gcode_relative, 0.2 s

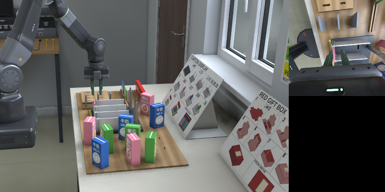R 445 161 924, 0 0 -100, 100 -1 0, 25. Base. Camera 285 -1617 1575, 20 92 -35, 98 -20 2

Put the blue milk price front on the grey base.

G91 G1 X30.8 Y49.5 Z4.5
